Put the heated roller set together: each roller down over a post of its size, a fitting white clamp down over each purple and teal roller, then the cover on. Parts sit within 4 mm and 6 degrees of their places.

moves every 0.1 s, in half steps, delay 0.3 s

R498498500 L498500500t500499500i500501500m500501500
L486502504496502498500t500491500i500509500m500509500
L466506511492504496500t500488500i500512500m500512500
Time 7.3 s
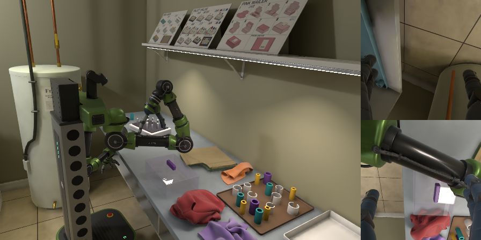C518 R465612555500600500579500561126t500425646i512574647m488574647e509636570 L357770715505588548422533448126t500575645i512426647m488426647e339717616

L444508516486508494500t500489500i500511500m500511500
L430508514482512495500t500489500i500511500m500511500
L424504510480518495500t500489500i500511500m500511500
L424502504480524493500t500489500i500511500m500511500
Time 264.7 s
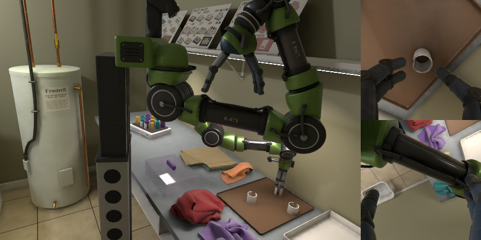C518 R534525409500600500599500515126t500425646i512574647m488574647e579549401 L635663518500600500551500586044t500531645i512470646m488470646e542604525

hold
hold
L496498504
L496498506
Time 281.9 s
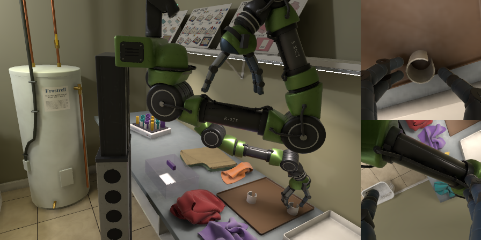C518 R534525409500600500599500515126t500425646i512574647m488574647e579549401 L638670483499600500600501506052t500535645i512466646m488466646e541601515

Lt500496500i500505500m500505500
Li500502500m500502500
Lt500493498i500504499m500505499
Lt500488496i500507498m500508498
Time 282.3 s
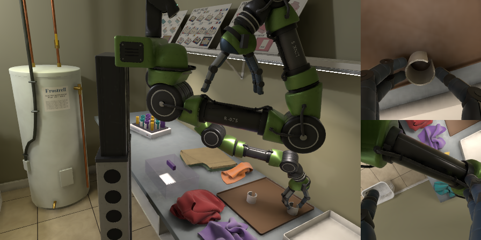C518 R533525409500600500599500514126t500425646i512574647m488574647e579549401 L638670483499600500600501506040t500529646i512472646m488472646e542601515

L498496502i500508498
L496480502t500489497i500509498m500510498
L494460506m500511498
L488428516
L483404531
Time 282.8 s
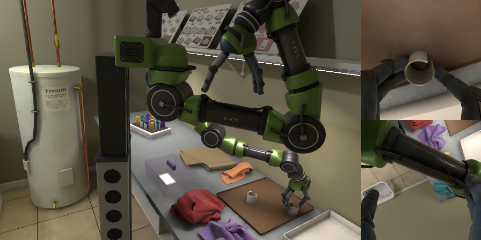C518 R533525409500600500599500514126t500425646i512574647m488574647e579549401 L638670483499600500600501506037t500527645i512473646m488472647e541601515

L472394553500496500500
L460400575500492500500
L449420596500484500500
L443438610500478502500
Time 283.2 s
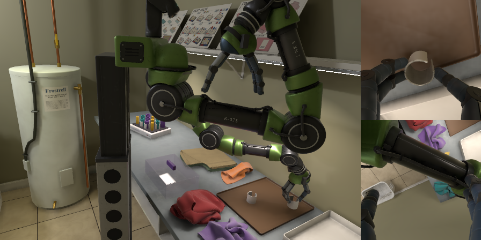C518 R534525409500600500599500514126t500425646i512574647m488574647e579549401 L637660485500600500600500506037t500527645i512473646m488472647e539605517

L437460618500474502500
L436474622500474502500
L434486624502474502500
L434492624502476502500
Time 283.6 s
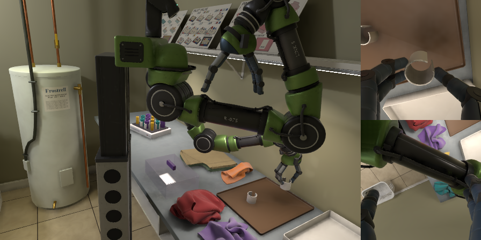C518 R533525409500600500599500514126t500425646i512574647m488574647e579549401 L630646500501600500599499513037t500527645i512473646m488472647e532613524

L434496624502478502500
L434498626500478502500
L434498626500478500500
L434498624500476500500
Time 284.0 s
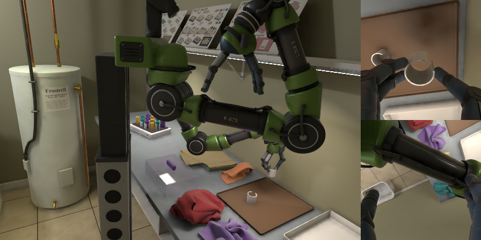C518 R533525409500600500599500514126t500425646i512574647m488574647e579549401 L619642521500600500596500528037t500527645i512473646m488472647e524620533

L432498622502476500500
L432498622502474502500
L432496622500474502500
L432496622500474502500
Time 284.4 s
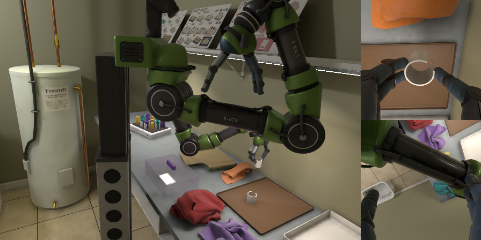C518 R533525409500600500599500514126t500425646i512574647m488574647e579549401 L608642542501600500591500541037t500527645i512473646m488472647e515626540

L430496622500472502500
L428498620502472500500
L427496618502470500500
L425496618502470500500
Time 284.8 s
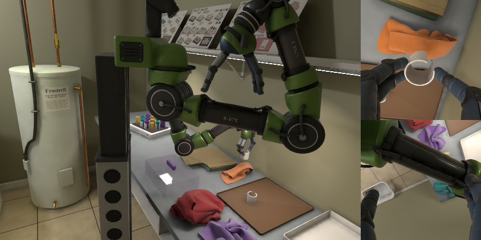C518 R533525409500600500599500514126t500425646i512574647m488574647e579549401 L596641563500600499584500554037t500527645i512473646m488472647e507629546

L423496616500468502500
L423496616500468502500
L421496614502468500500
L419496612502468500500
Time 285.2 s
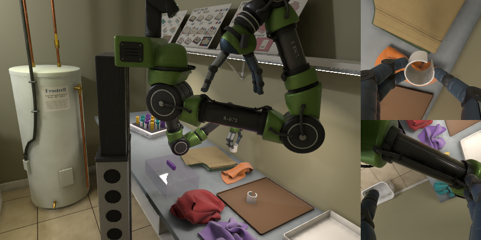C518 R533525409500600500599500514126t500425646i512574647m488574647e579549401 L584641583500600500573500568037t500527645i512473646m488472647e500631551

L415496611502468500500
L415494611500468502500
L413494609502468502500t500490498m500511497
L413496609502468502500
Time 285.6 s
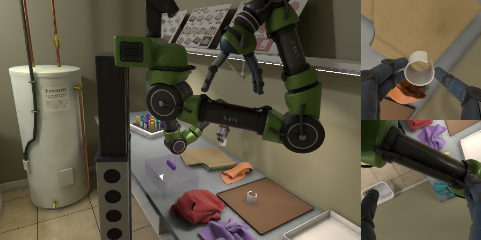C518 R533525409500600500599500514126t500425646i512574647m488574647e579549401 L571640603500600500559500581037t500527645i512473646m488472647e496632555

L409496605502468500500
L407496605500468500500
L407496603500468500500
L407496603502468502500
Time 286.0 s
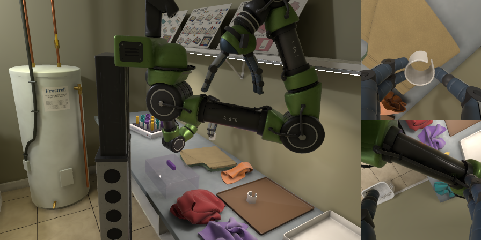C518 R533525409500600500599500514126t500425646i512574647m488574647e579549401 L556640622500600500542500591037t500527645i512473646m488473647e494631559

L405496601502470502500
L405496599502472502500
L403494599502472500500
L403496599502472500500
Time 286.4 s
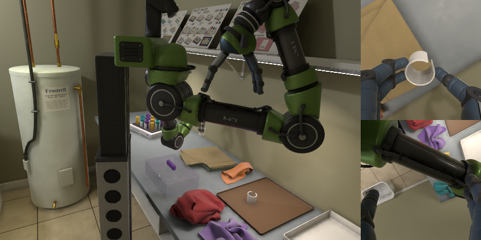C518 R533525409500600500599500514126t500425646i512574647m488574647e579549401 L540639640500600499524501597037t500527645i512473646m488473646e492630566

L401496599502474500500
L401496597500474500500
L401496597500476502500
L401496595502474502500
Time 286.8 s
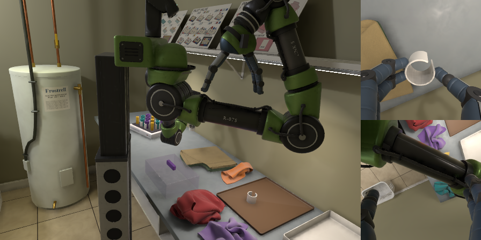C518 R533525410500600500599500514126t500425646i512574647m488574647e579549401 L524639657500600500507500600037t500527645i512473646m488473646e490628574

L401496595502476502500
L401496595502476500500
L401496597502476500500
L401498597502474500500
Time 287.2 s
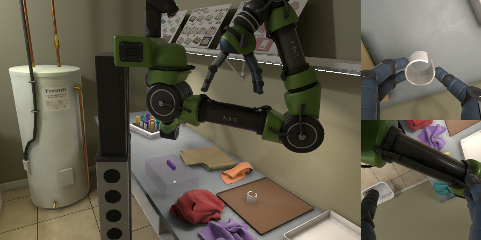C518 R533525410500600500599500514126t500425646i512574647m488574647e579549401 L507638674500600499492501600037t500527645i512473646m488473646e487624585

L405498599502478500500
L407500601502482500500
L411502601
L417504594
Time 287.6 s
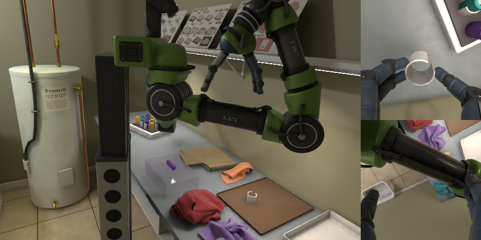C518 R533525410500600500599500514126t500425646i512574647m488574647e579549401 L490638691500600499478501597037t500527645i512473646m488473646e482618596

L434504578
L454504555
L475500531
hold
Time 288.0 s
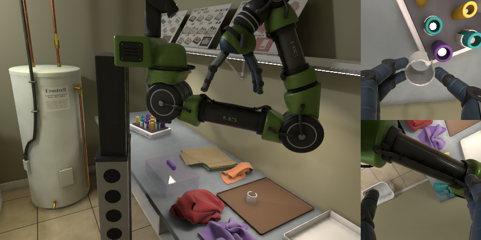C518 R533524410500600500599500514126t500425646i512574647m488574647e579549401 L474639708500600499470501595037t500527645i512473646m488473646e477608609

hold
L500498498
hold
hold
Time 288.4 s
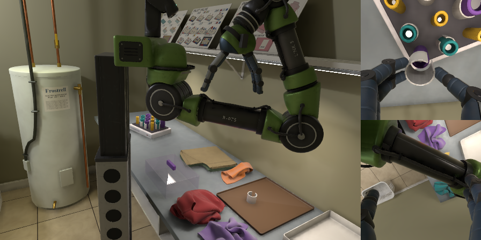C518 R533524410500600500599500515126t500425646i512574647m488574647e579549401 L468640716500600500470500595037t500527645i512473646m488473646e474602615

L500504498
L502510498
L504520498
L502530498
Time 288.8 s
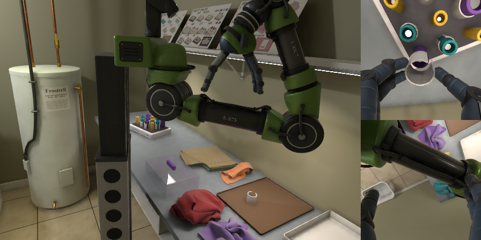C518 R533524410500600500599500514126t500425646i512574647m488574647e579549401 L468640716500600500470500595037t500527645i512473646m488473646e474602615

L500548496500498500500
L498564498
L496572498
L498568498
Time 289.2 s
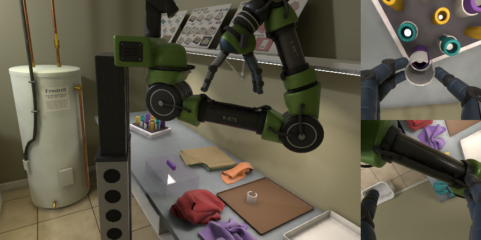C518 R533524410500600500599500515126t500425646i512574647m488574647e579549401 L469643716500600500470500595037t500527645i512473646m488473646e475602614

L498548498
L498530496
hold
hold
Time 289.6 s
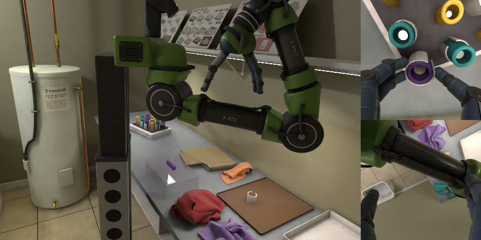C518 R533524410500600500599500514126t500425646i512574647m488574647e579549401 L469655716500600500469500595037t500527645i512473646m488473646e475603613

hold
hold
hold
hold
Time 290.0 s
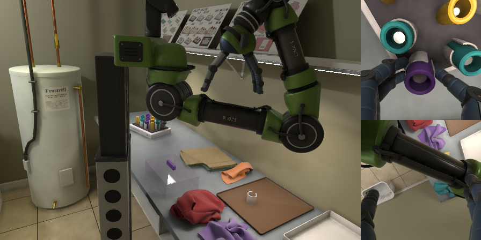C518 R533524410500600500599500514126t500425646i512574647m488574647e579549401 L469658716500600500469500595037t500527645i512473646m488473646e474604613

Lt500495499i500504499m500505499
L500494498t500499500i500500501m500500501
L500480498t500501500i500498500m500498500
L500460498i500499500m500499500
L504426496t500501499i500499499m500499499
L514406490500502500500t500503500i500498500m500498500
L545420471500506500500t500507500i500494500m500495500
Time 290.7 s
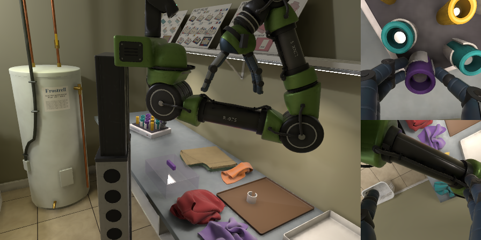C518 R533524410500600500599500515126t500425646i512574647m488574647e579549401 L469658716500600500469500595040t500529645i512472647m488471647e475604613

L581452450500510500500i500495500
L606486435498512500500t500503500
L616498431500512500500
L616504431498512500500
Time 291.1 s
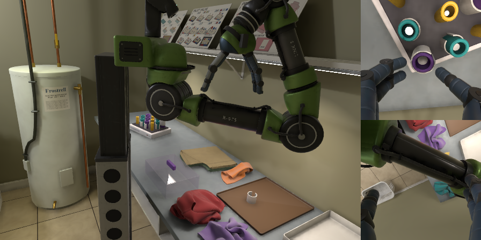C518 R533524410500600500599500515126t500425646i512574647m488574647e579549401 L471645715500600501470499595046t500532645i512469647m488469647e476604613

L616506429500512500500
L614506429498512500500
L616506427500512500500
L614504427498512500500
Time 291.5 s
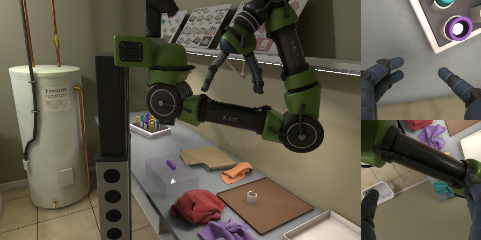C518 R534525410500600500599500515126t500425646i512574647m488574647e579549401 L491643704500600501477499597052t500535645i512466646m488466647e483612604

L614504425500514500500
L610506423498514498500
L608506419500514498500
L606506415498514498500
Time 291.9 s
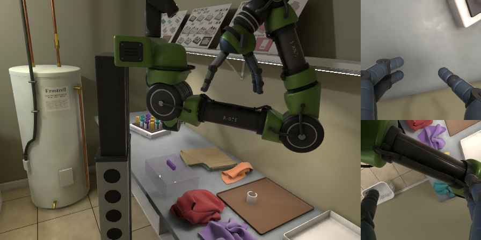C518 R533524410500600500599500515126t500425646i512574647m488574647e579549401 L511645692499600501484499599052t500535645i512466646m488466647e491617596

L603506413500514500500
L601506409498514500500
L599506407500516500500
L595506403500516500500
